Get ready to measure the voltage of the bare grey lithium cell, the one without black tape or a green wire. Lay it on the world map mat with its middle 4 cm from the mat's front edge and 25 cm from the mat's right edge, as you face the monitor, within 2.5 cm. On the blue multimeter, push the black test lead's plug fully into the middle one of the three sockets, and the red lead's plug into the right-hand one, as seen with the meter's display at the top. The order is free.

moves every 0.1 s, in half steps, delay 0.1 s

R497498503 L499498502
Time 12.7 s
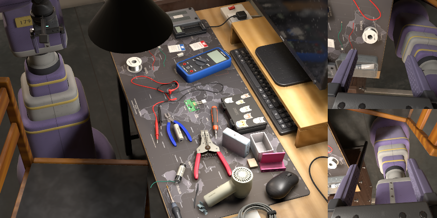C544 R404741568500600500404500473068e348702566 L456754606500600500404500472068e469707661

R496504501e507514496 L499504502
R498518500e508538490 L497518503e501516496
R498532500e509558485 L499532502e501530496
R498544500e509566485 L498542500e501536496
R498550500e509568485 L499548502e500538494
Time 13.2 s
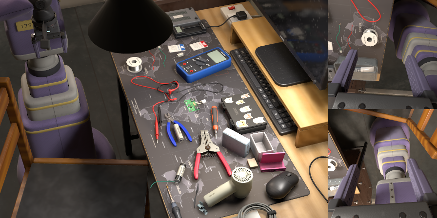C544 R404746568500600500404500472068e349709564 L456760606500600500404500472068e469711661

R497544503e507558488 L499542502e499536496
R497538503e506552490 L497538503e499534496
R496534501e508550490 L497534505e499534496
R497532503e508546492 L499530502e499532496
R497532503e508548492 L499532502e499532494
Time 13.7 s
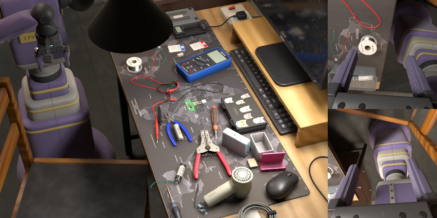C544 R404758568500600500404500472068e351725561 L456771606500600500404500472068e468720661

R499532502e508548492 L497532503e497532497
R497522503e511544493 L497522505e496530499
Re509526496 Le498516499
hold
hold
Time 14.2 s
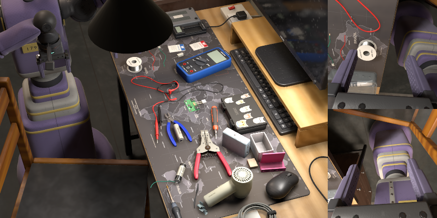C544 R404764568500600500404500472068e352736559 L456777606500600500404500472068e467727662

hold
hold
L507504496500512500460
L520510491500526500460
L537518482498544499460
L549524475498560499460
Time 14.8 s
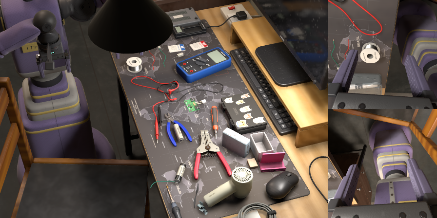C544 R404764568500600500404500472068e352736559 L458778605500600500402500482060e468728660

L557528471498570499500
L562530470498574499500
L562530470497574497500
L562530470497576497500
L562530468497576495500
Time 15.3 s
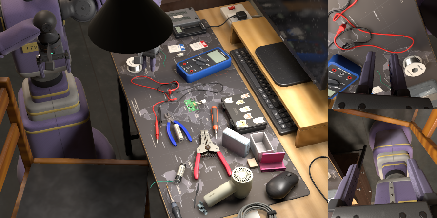C544 R404764568500600500404500472068e352736559 L474786596499600498411500546020e474739654

L558532470497572495500
L546532478499558496500
L531528484499542496500
L516520492499524496500
L504512499
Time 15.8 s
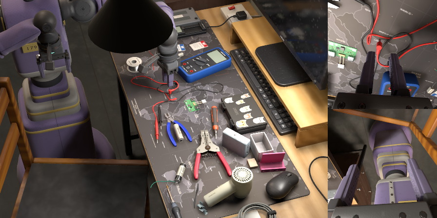C544 R404764568500600500404500472068e352736559 L489795588500600497452502588020e476757644

L499504502498502499500
hold
L499498502500500500500
hold
hold
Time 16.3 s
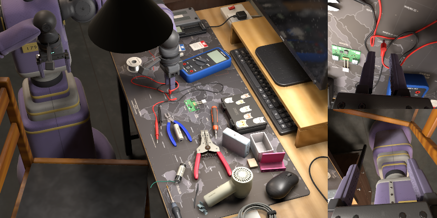C544 R404764568500600500404499472068e352736559 L490797588500600497456503590020e476758644

hold
hold
L495498505
L494498508
hold
hold
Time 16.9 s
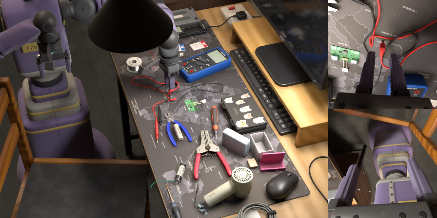C544 R404764568499600500404499472068e352736559 L490797588500600497456503590020e476757644

L497502505
L497508505500500502500
L499516502
L499522502502500501500
L497520503
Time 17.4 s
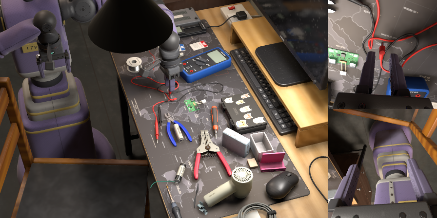C544 R404764568499600500404499472068e352736559 L490800588499600497456502590020e476758644

L495518503
L497512503
L497506505
L497502503
L499500502
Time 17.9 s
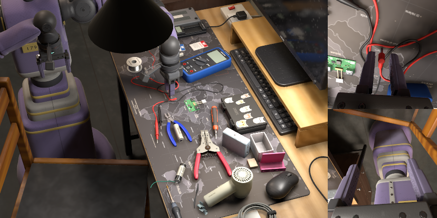C544 R404764568499600500404499472068e352736559 L490804588499600498456501590020e476759644

hold
L497498503500500500480
hold
hold
hold
hold
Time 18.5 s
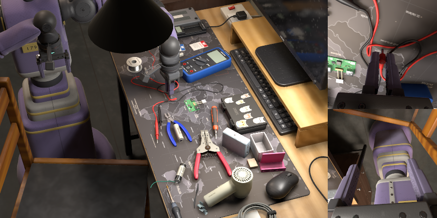C544 R404764568499600500404499472068e352736559 L490804588498600498456501590009e476759644

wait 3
L497490505
L497478505
L499464504500498500500
L499454504500494500500
L500456508500480500500
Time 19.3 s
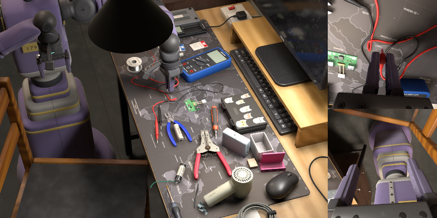C544 R404764568499600500404499472068e352736559 L490799588499600498455501589008e476758644

L505464513500464500500
L511474518500442502500
L512484524502426501500
L515490527502418500500
L515490527502416500500
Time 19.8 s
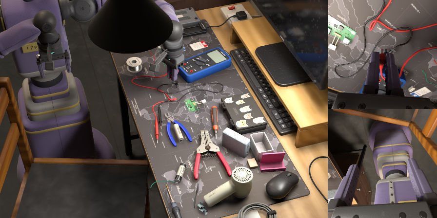C544 R404764568499600500404499472068e352736559 L492791592498600498422500562008e476754645

L515492527500416502500
L515494527500418502500
L515496527502418500500
L515498527502416500500
L513498528502416500500
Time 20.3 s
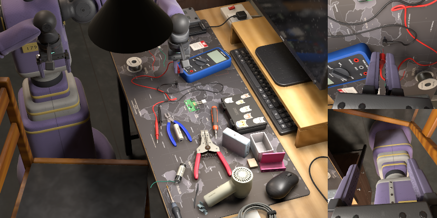C544 R404764568499600500404499472068e352736559 L498789598499600499401499486008e475745650

L513498526500416500500
L515500525500416500500
L515502527502416500500
L515504527502416500500
L515504525500416500500
